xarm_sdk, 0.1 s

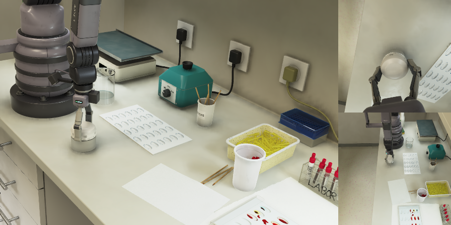R 276 -36 49, 0 0 -100, -63 78 0, 62. Camera 1130 -524 597, -67 60 -45, 64 77 7
arm.set_servo_cartesian([275.8, -35.7, 48.9, 180.0, 0.0, -141.0])
arm.set_gripper_position(568)

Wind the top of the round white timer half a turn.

arm.set_servo_cartesian([275.9, -35.7, 48.9, 180.0, 0.0, -141.0])
arm.set_gripper_position(702)
